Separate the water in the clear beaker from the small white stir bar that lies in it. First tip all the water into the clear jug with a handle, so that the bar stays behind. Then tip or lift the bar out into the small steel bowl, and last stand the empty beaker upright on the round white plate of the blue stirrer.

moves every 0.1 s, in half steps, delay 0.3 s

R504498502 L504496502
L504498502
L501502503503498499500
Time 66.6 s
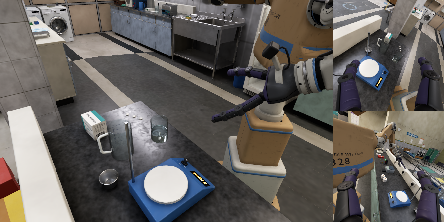C534 R537510481536507407410476463126t500426646i500574647e567515563 L532554353431550552539464585126t500575646i500426647e607468320

L500508504505494498500e505520487
L498514508510492499500e514534478
R506498501 L495520513514492496500e513546473
L491528520517490494500e510558469
L489534533521490491500e507572467
L485538549524494490500e498582467
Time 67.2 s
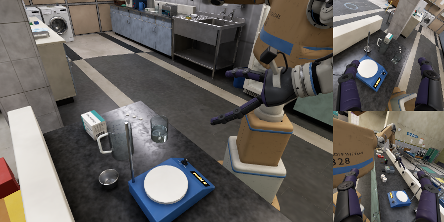C534 R537510481536507407410477463126t500426646i500574647e567515563 L531557354429548552534458584126t500575646i500426647e609475316

L480540565522498489500e487592470
L478536581520502488500e470592476
L476530598518508487500e451592485
L476526615514514487500e436590492
L479518625507522488500
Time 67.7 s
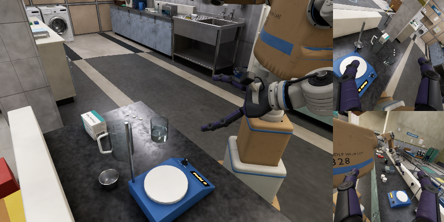C534 R537510481536507407410477463126t500426646i500574647e567515563 L526568367431543558525439575126t500575646i500426647e607498307

L484508628499526493500
L490500622492528498500e400546525
L494494611484528500500e391516536
L495490600474530506500e386492545
L493490579468526512500e396474552
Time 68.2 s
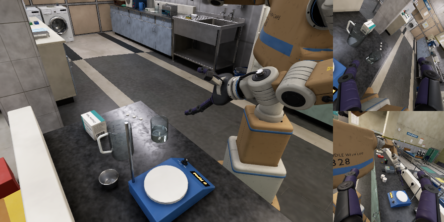C534 R537510481536507407410477463126t500426646i500574647e567516563 L520573397445543571530430565126t500575646i500426647e589516308

L491486561465524517500e406456555
L485482544463520521500e416444561
L479478530461516524500e433434559
L475476516463512525500e448430558
L474474506468508526500e460432556
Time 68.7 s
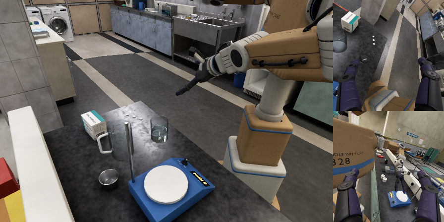C534 R537510482536507407410477463126t500426646i500574647e567515563 L517573421460557572552450569126t500575646i500426647e562513320

L475474500471506523500e472444546
L479476497476504519500e481454540
L482480495482502515500e488464530
L489484496489500512500e493476521
L496490498e495488513
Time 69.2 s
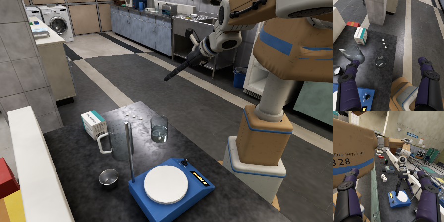C534 R537510482536507407410476463126t500426646i500574647e567516563 L509566425451568555568490573126t500575646i500426647e549494336

hold
hold
hold
hold
hold
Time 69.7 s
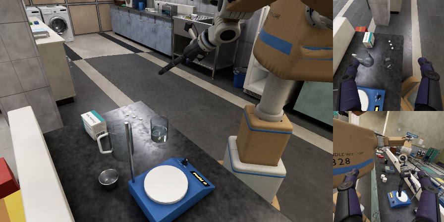C534 R537510482536507407410476463126t500426646i500574647e567515563 L506564424447568550568500573126t500575646i500426647e548490338

L504496500
L507496499
hold
L503496499
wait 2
R505500498 L504502502e497510501
R505508498e494508494 L504510500e496528498
R505518498e495518493 L503518499e497544494
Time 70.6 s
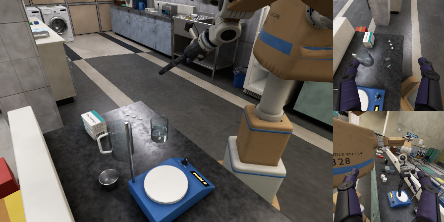C534 R537510482536507407410476463126t500426646i500574647e567515563 L507564424447568550568500573126t500575646i500426647e548490338

R505526498e495526493 L503526499e497554494
R505534498e495534493 L503534499e496560495
R505542498e495538493 L502540501e496566495
R505546498e496538495 L504544502e495566497
R504544500e496538495 L504544500e496562498
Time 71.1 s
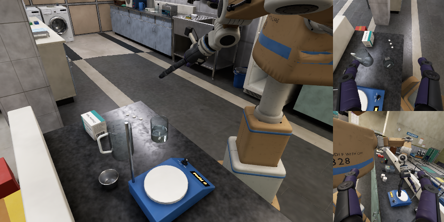C534 R537516482536507407410476463126t500426646i500574647e567523562 L507569424447568550568500573126t500575646i500426647e548502336

R504542500e496538495 L503542499e499560497
R505538498e496538495 L503538499e498556499
R505540498e496540495 L503540499e498558499
R505542498e496540495 L504542500e497558501
R505542498e496540495 L502540501e497556501
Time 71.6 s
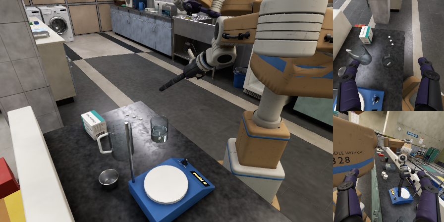C534 R537529482536507407410476463126t500426646i500574647e566535562 L507582424447568550568500573126t500575646i500426647e547518335

R505540498e496540495 L502540501e497556501
R505540498e496540495 L503540499e497556501
R507544499e496542495 L504544500e497558501
R505538498e496536495 L504538502e497552501
R505534498e496534495 L503534499e497548501
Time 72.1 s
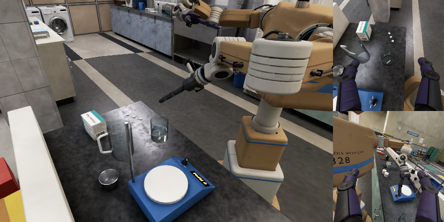C534 R537541482536507407410476463126t500426646i500574647e566548561 L507594424447568550568500573126t500575646i500426647e547534335

R504536500e496536495 L503536499e497550501
R504540500e496540495 L503540499e497554501
R505540498e496540495 L502540501e497554501
R505538498e496538498 L502538501e496552503
R505542498e496540498 L502540501e497554501
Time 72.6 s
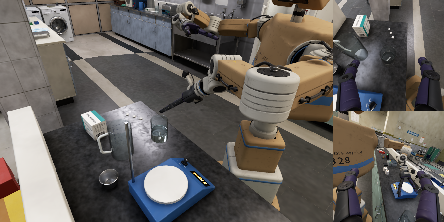C534 R537551482536507407410476463126t500426646i500574647e565557561 L507605424447568550568500573126t500575646i500426647e547545334

R504542500e496542498 L504542500e497558501
R505540498e496540498 L503540499e497556501
R505538498e496540498 L503538499e497554501
R505542498e496542498 L503540499e496558503
R504540500e496542498 L504540502e496558503
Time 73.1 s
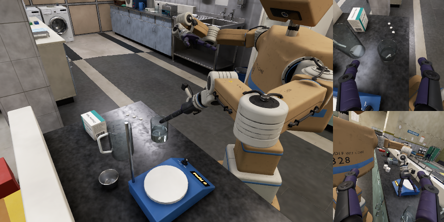C534 R537564482536507407410477463126t500426646i500574647e565572560 L507618424447568550568499573126t500575646i500426647e547562334

R504534500e496540498 L504536502e495554504
R505528498e496536498 L502526501e495548504
R505520498e496524498 L503518499e498540504
R505510498 L503510499e500526504
Le500516504
